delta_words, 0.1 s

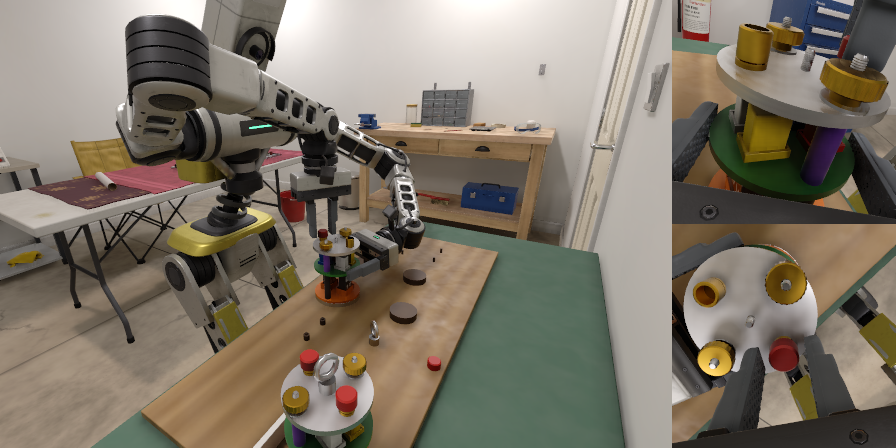R -33 268 657, 0 100 0, -92 0 -40, 31. L -4 339 640, -83 9 -56, -56 -1 83, 94. Base. Camera 424, -1 36 93, 100 2 0

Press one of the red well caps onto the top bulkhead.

R up 2 tipaway 0 L right 0 tipaway 0 close 10 B500500500
